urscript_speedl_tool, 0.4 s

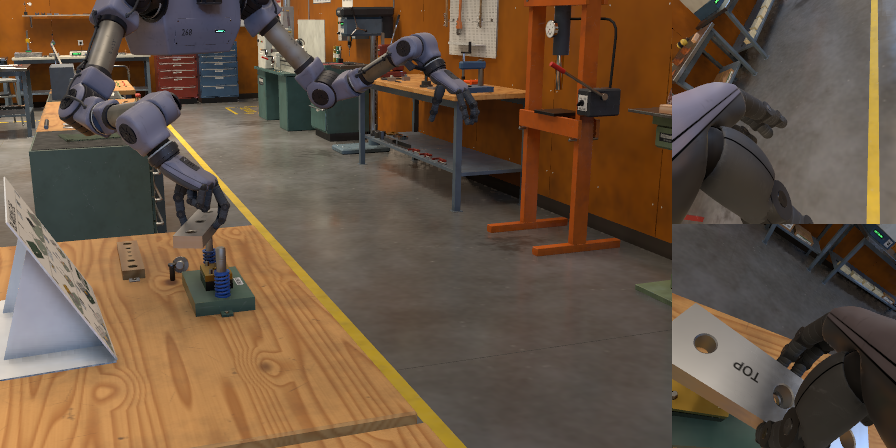R -276 392 1581, 0 100 0, 100 0 -5, 50, tips 15 15 124, 23 79 125, 5 79 125, -12 43 56, -28 40 51. L 313 278 2259, 0 100 0, -80 0 59, 96, tips 15 12 123, 26 -105 124, 5 -106 125, -16 -106 122, -40 -102 103. Base. Camera 571, 0 25 97, 100 1 0

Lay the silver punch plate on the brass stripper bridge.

speedl(in_tool([0.014, 0.003, -0.003, 0.00, 0.00, -0.07]), a=5) # right
rq_move(162) # right
set_thumb([0.000, 0.000, 0.000]) # right
set_index([0.000, 0.000, 0.000]) # right
set_middle([0.000, 0.000, 0.000]) # right
set_ring([0.000, 0.000, 0.000]) # right
set_little([0.000, 0.000, 0.000]) # right
speedl(in_tool([0.000, 0.000, 0.000, 0.00, 0.00, 0.00]), a=5) # left
rq_move(0) # left
set_thumb([0.000, 0.000, 0.000]) # left
set_index([0.000, 0.000, 0.000]) # left
set_middle([0.000, 0.000, 0.000]) # left
set_ring([0.000, 0.000, 0.000]) # left
set_little([0.000, 0.000, 0.000]) # left
set_base([0.000, 0.000, 0.000])
